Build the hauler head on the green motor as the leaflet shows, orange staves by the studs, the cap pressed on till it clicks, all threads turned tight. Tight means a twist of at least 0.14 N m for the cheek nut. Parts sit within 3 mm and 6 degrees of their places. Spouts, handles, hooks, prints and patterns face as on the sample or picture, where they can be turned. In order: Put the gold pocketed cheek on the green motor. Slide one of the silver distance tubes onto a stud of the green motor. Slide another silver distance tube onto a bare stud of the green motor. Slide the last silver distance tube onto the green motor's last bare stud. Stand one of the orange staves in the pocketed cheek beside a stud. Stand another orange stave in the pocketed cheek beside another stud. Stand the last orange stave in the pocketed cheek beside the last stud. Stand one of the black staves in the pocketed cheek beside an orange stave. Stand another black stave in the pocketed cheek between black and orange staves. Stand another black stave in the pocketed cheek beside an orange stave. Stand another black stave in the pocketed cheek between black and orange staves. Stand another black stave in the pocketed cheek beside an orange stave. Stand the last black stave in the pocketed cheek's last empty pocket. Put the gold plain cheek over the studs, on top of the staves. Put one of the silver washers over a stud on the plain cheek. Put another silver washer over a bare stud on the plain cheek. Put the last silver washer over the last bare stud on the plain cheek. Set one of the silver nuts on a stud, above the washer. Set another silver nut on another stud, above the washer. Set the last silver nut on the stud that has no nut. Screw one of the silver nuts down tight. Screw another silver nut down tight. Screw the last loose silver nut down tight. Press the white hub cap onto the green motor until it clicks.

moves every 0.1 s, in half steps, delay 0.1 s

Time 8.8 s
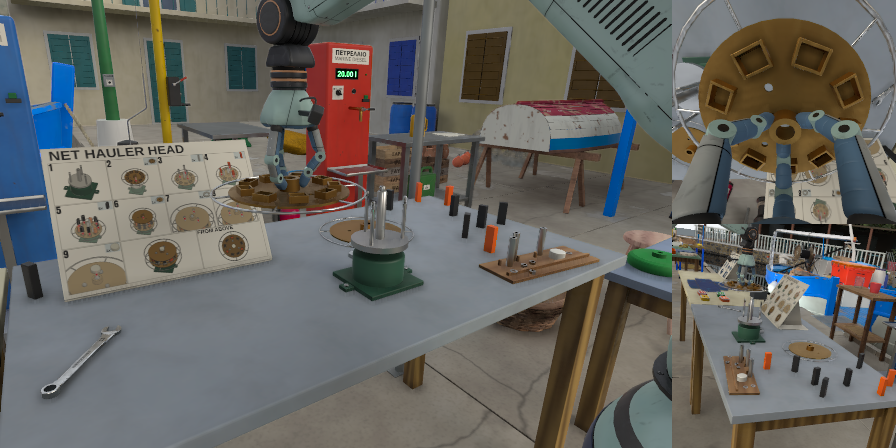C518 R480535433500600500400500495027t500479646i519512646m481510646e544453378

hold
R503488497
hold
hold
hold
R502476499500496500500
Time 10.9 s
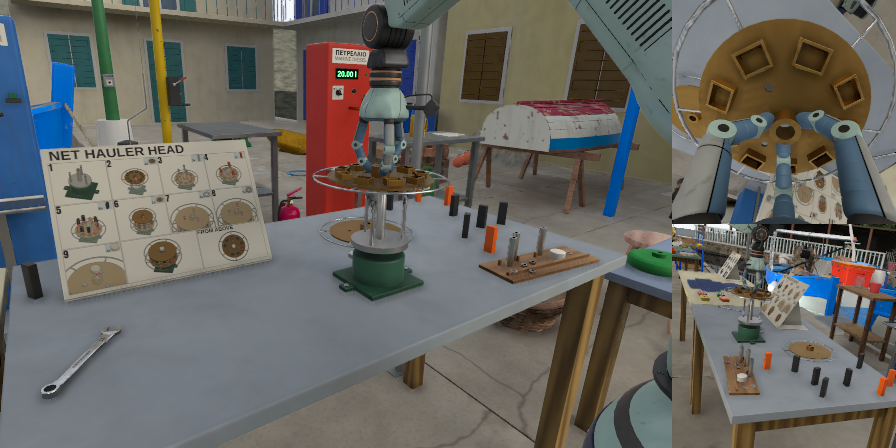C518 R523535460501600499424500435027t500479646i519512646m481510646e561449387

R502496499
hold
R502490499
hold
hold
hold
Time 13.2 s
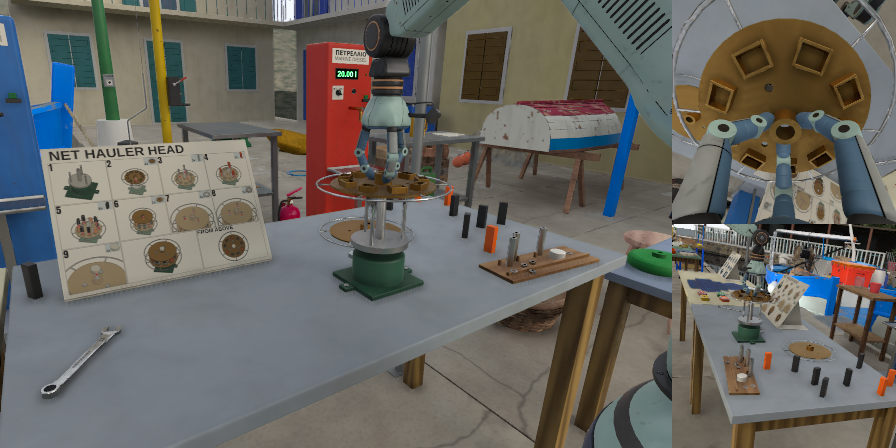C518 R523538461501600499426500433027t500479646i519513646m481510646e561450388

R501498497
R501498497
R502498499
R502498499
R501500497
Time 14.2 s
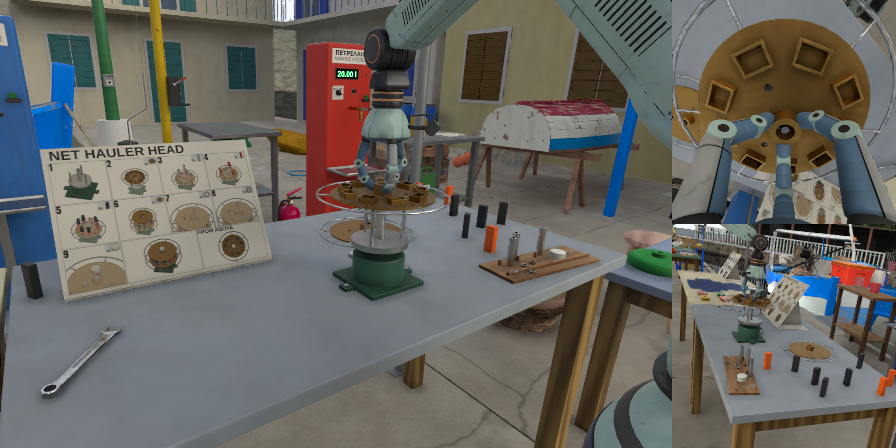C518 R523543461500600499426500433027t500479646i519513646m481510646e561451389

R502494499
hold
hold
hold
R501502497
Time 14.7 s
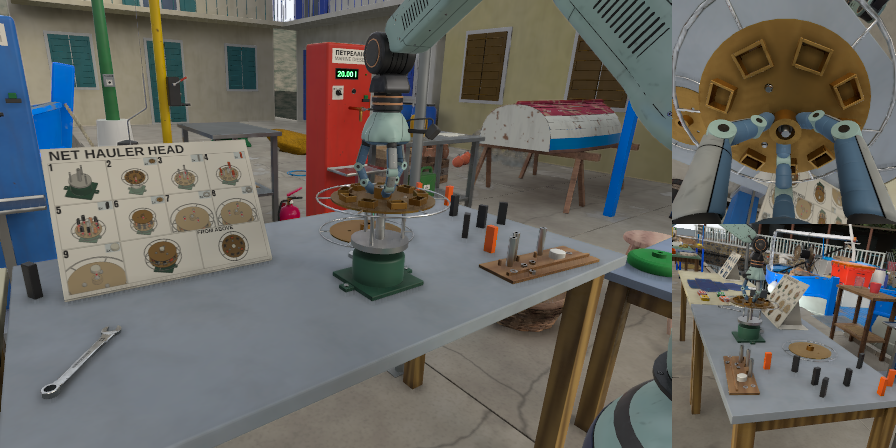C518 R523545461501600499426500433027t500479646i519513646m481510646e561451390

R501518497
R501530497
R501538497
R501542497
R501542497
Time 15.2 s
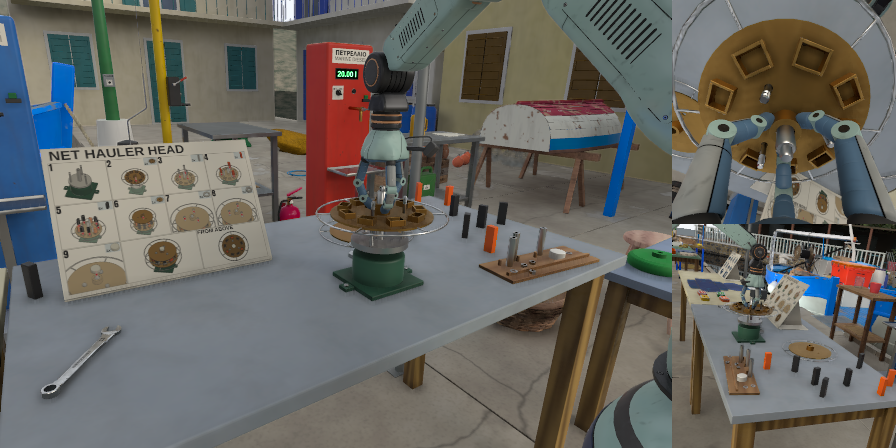C518 R523555461501600499426500433027t500479646i519513646m481510646e559454392

R501534497
R501524497
R501512497
R501502497
R501496497
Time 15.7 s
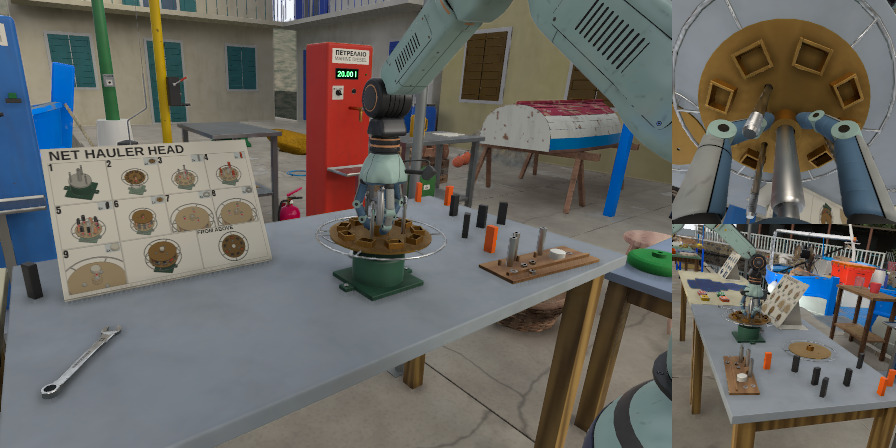C518 R523565461501600499426500433027t500479646i519513646m481510646e558458395

R501504497t500520490i476485486m524487486
Rt500507497i491495496m509495496
Rt500499500i501500500m499500500
Rt500497500i503501500m498501500
Rt500496500i504502500m496502500
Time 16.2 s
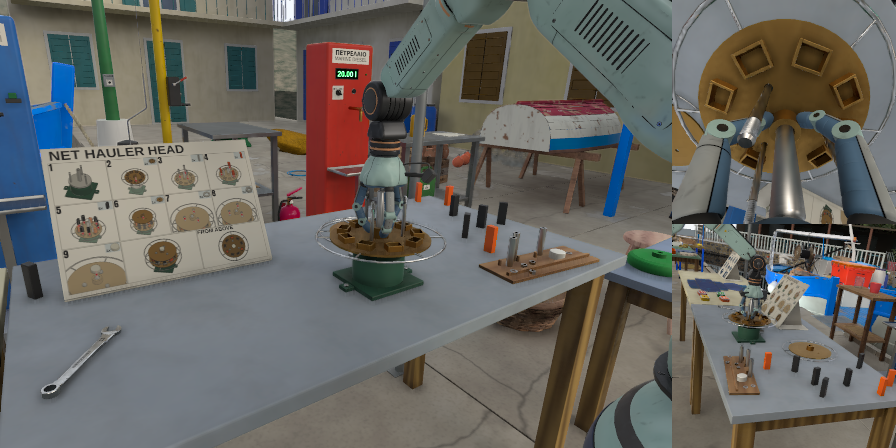C518 R523566461500600499426500433031t500477647i520513647m479511646e557459396

Rt500491500i508504500m493505500
R502500499i506502500m493505500
Rt500495500m496503500
Rm499501500
Rm501500500
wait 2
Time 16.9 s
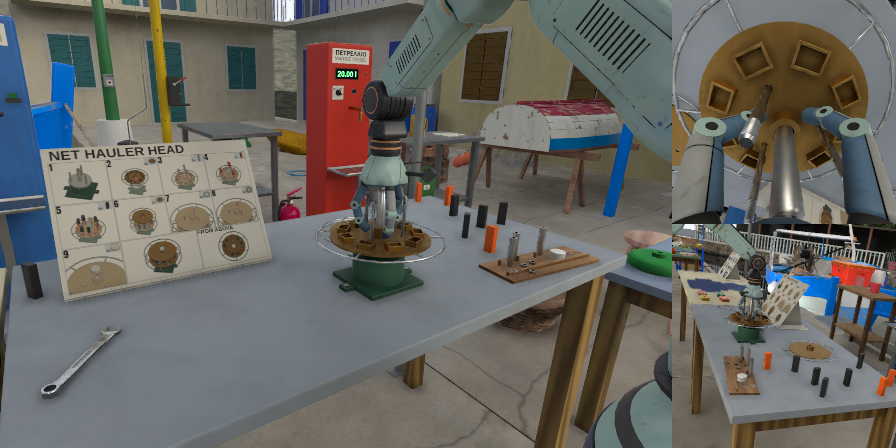C518 R524565460500600499426500433047t500468647i527516647m473516646e557458395

hold
hold
R499502503
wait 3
R500486500
R500470500
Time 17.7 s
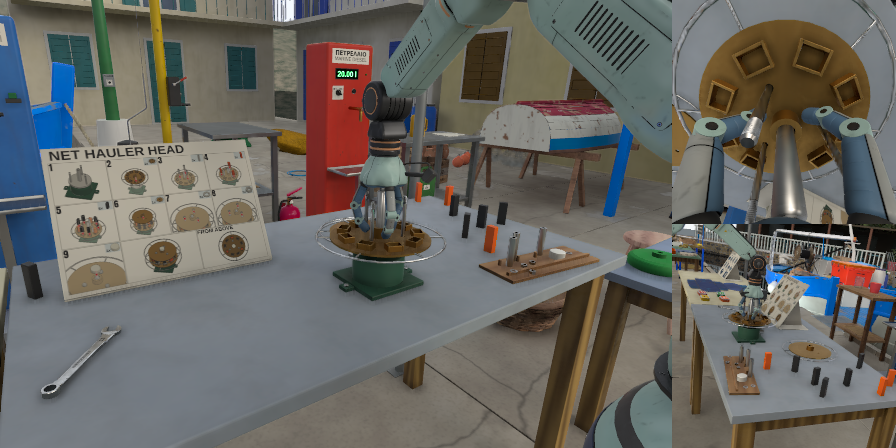C518 R523566461500600499426500433047t500468647i527516647m473516646e557459396

R500450500
R500432500t500505500i496497500m504498500
R500414500
R501406502t500505500i496498500m504498500
R505420502500504500500t500505500i496498500m504498500
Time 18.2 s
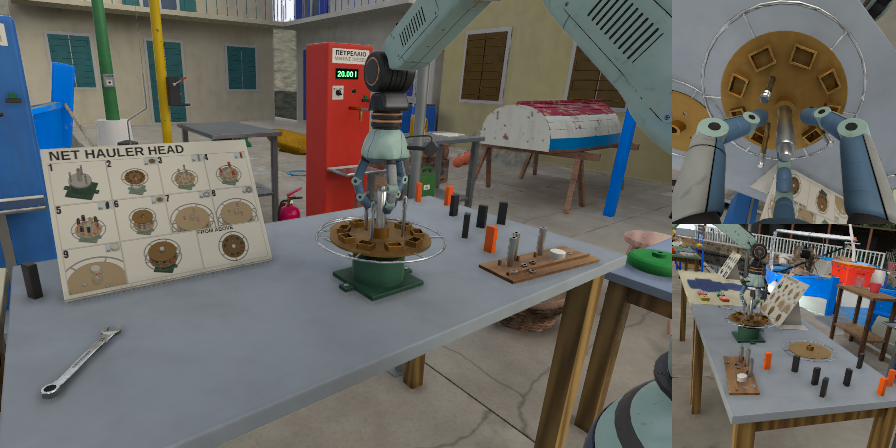C518 R523550461500600499426500433041t500472647i525514647m475514646e560453391

R514444503499508498500t500505500i496498500m504498500
R522466506499508498500t500501500i498499500m502499500
R532480510500506500500t500507498i491495497m508495497
R556496515500508500500t500501500i498499500m502499500
R581512518500512500500t500507498i492496497m507496497
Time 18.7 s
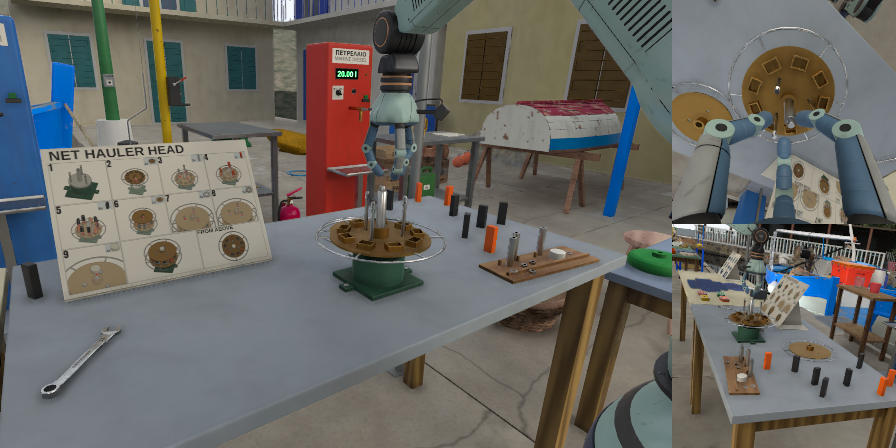C518 R528536462501600499422500437030t500478646i520511646m480512646e564449388

R594526521500514500500t500498501i502501502m498501502
R596534522500516500500t500492500i507504501m493504501
R597538524500516500500t500487501i512507502m488506502
R597540524502516499500t500499500i501501500m499500500
R598540522502516499500t500504500i497498500m503498500
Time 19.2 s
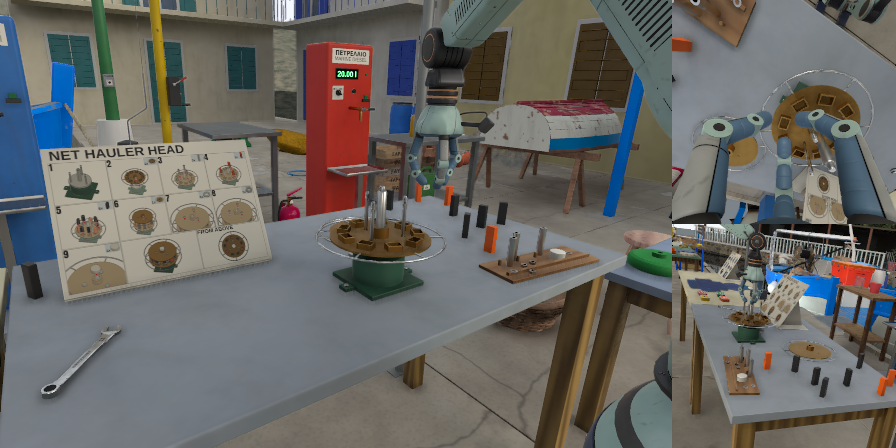C518 R553543468500600499415499448036t500474646i522513647m478513646e573448391

R598540522502516499500t500506500
R599540524500516500500
R597540524500516500500
R597540524502516499500
R594542521501516497500
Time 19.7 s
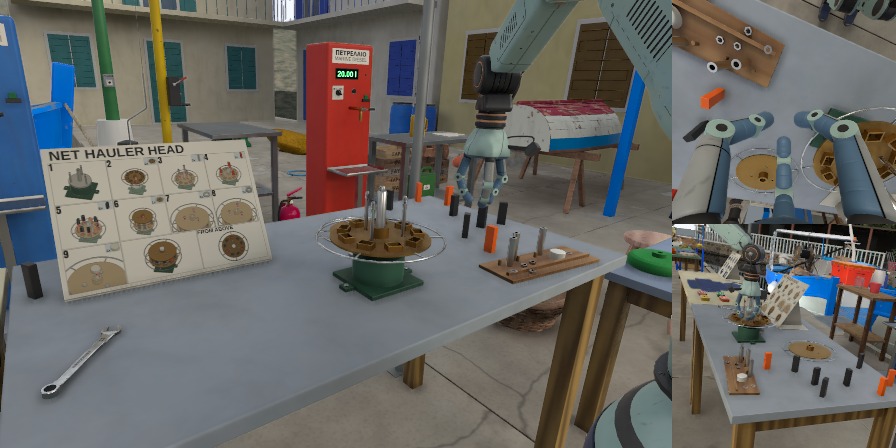C518 R580554475499600499408499461028t500478646i519511647m481511646e583452399

R587544520501516497500
R572544517502514499500
R545532509
R517516504500502500500
R503508501499502498500
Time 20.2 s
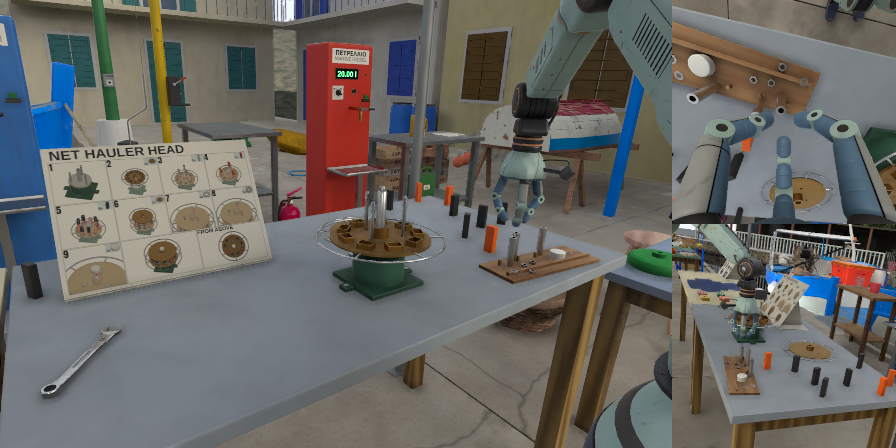C518 R601565480500600500404500473028t500478646i519511647m481511646e592459406

R498506501
hold
R500500500
hold
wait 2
R500516500
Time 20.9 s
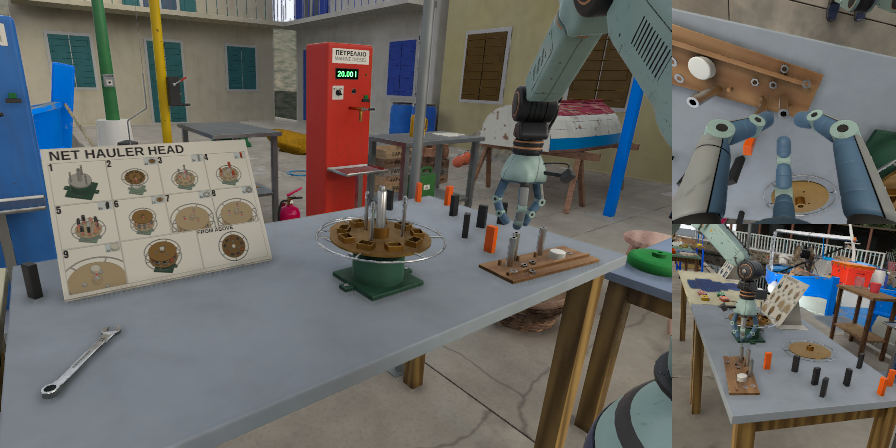C518 R601566480500600500403500474028t500478646i519511647m481511646e592460407

R503532501
R503542501
R501542502
R500532500
R500524500
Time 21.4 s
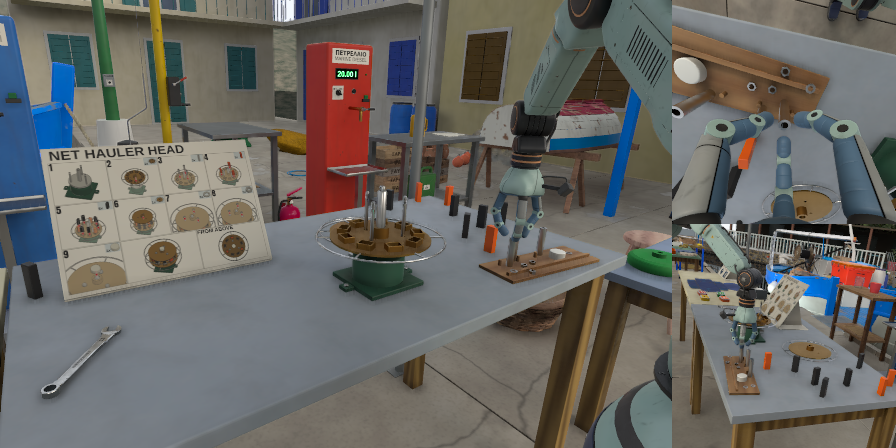C518 R601574481500600500403500474028t500478646i519511647m481511646e592464410

hold
R500504500
Rt500505500i495497500m505497500
Rt500501499i498499499m502499499
Rt500505498i493496497m507497497
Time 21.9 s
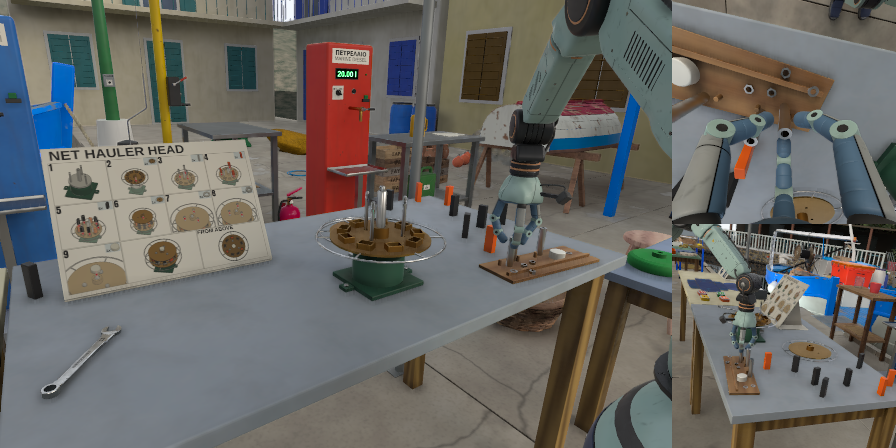C518 R601578481500600500403500474026t500479646i518510647m481510646e593466411

Rt500504500i496498500m504498500
Ri498499501m502499501
Ri499499502m501499502
Rt500504501i497498501m503498501
Rt500501500i498499499m502499499
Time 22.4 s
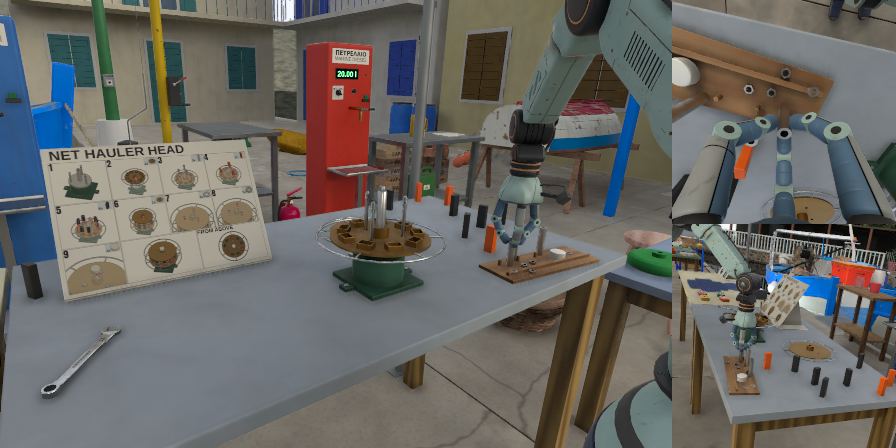C518 R601578481500600500403500474015t500484646i513508647m486508646e593466411

Rt500505498i492496496m507496496
Rt500509495i488493492m512493492
Rt500510495i487493492m512493493
hold
hold
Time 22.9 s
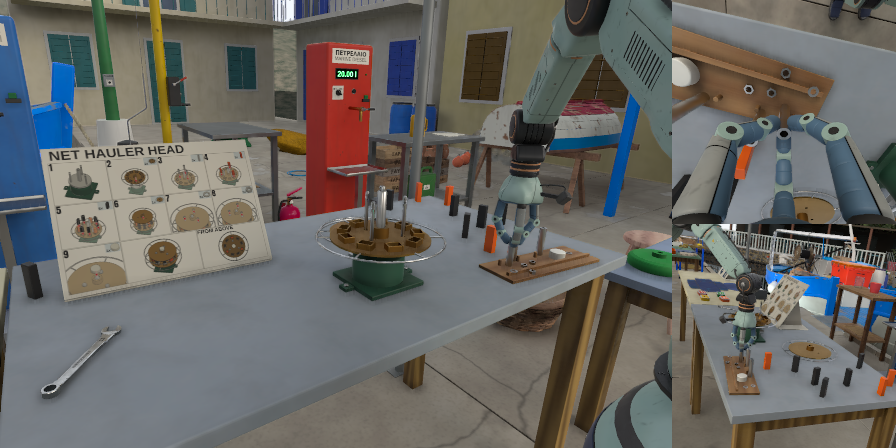C518 R601578481500600500403500474011t500487646i511506646m488506645e593466411

R500486500
R498468501
R496450500
R488436496
R466426491
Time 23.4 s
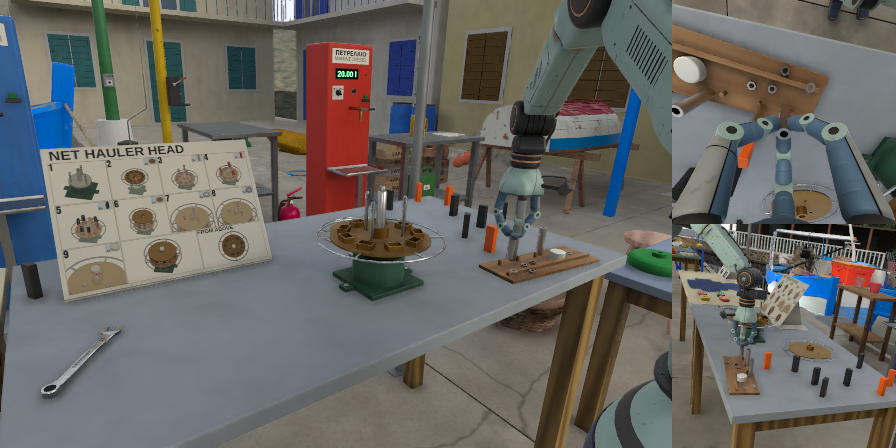C518 R601571481500600500403500474010t500487646i511506646m488506645e592463408

R442420485
R424428480
R414440475
R409448475
R409452473499500498500
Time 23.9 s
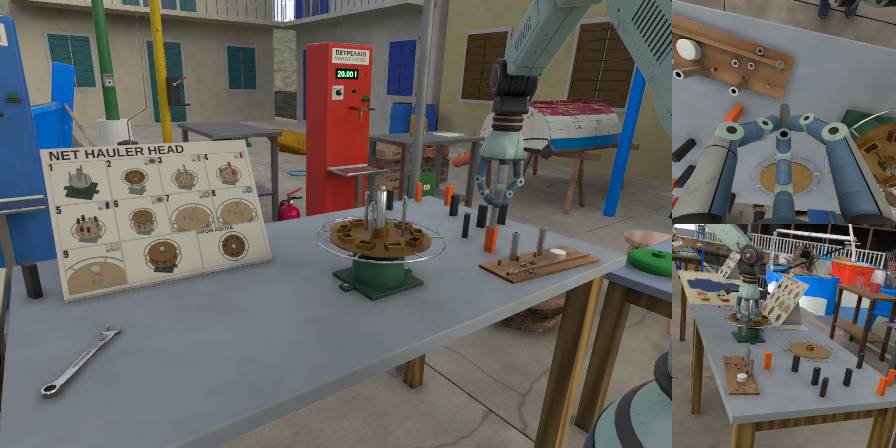C518 R585552476501600500403501474010t500487646i511506646m488506645e584452398

R407452474
R405452475
R405452475t500509495i489493493m512495494
R407454474
R407454474498500501500
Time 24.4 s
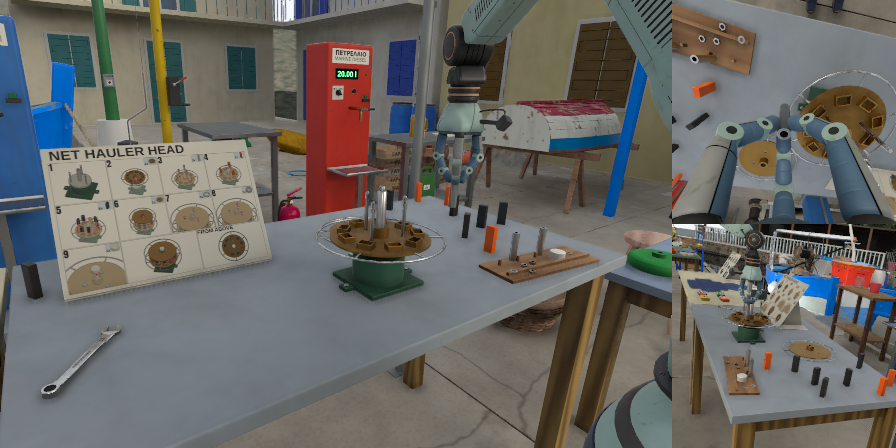C518 R559539468502600500403502474010t500487646i511506646m488506645e575446389

R409456475
R424470480
R445486484500500500500
R466496492
R486502497
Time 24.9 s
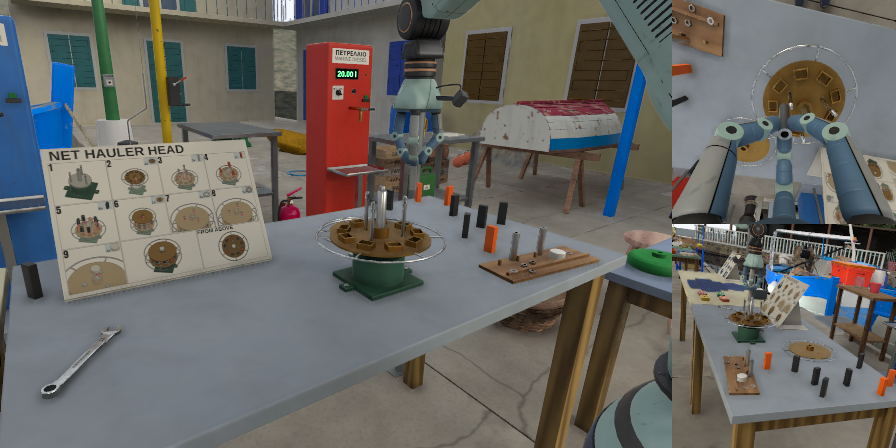C518 R537529462502600500403502474010t500487645i512506646m489507645e568445385

R496506500498500501500
R499506498
hold
hold
hold
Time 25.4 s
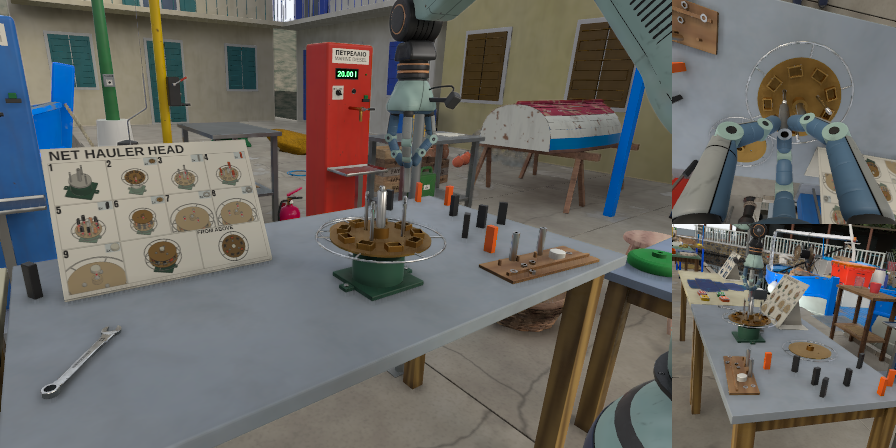C518 R535530461502600499403502474010t500487645i512506646m489507645e567445385

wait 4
R500502500
R501506502
R501508502501500502500
R500508500499500503500
R500508500499500503500
